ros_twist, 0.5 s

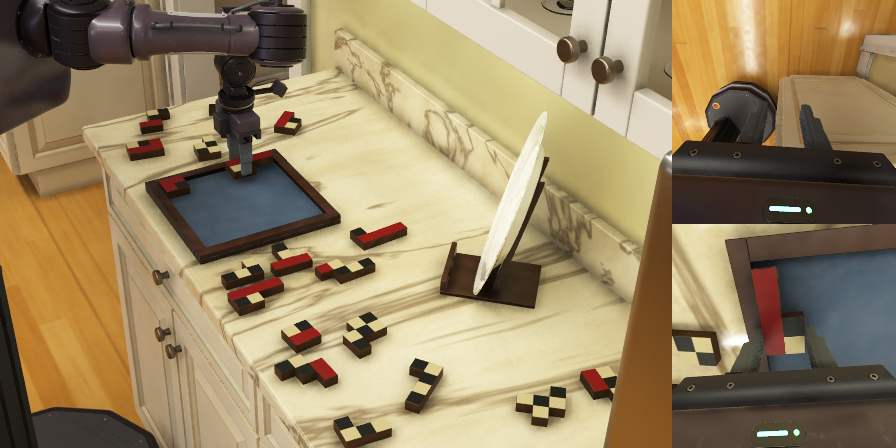R 413 -241 39, 0 0 -100, -45 -89 0, 46. L 500 309 78, 0 0 -100, 86 -50 0, 37. Base. Camera -963 -1425 1096, 68 47 -55, 57 -82 0

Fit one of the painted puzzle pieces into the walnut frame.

right_twist: {linear: {x: 0.002, y: 0.001, z: -0.009}, angular: {x: 0.00, y: 0.00, z: -0.01}}
right_gripper: {position: 0.036}
left_twist: {linear: {x: 0.000, y: 0.000, z: 0.000}, angular: {x: 0.00, y: 0.00, z: 0.00}}
left_gripper: {position: 0.037}
cmd_vel: {linear: {x: 0.000, y: 0.000}, angular: {z: 0.000}}
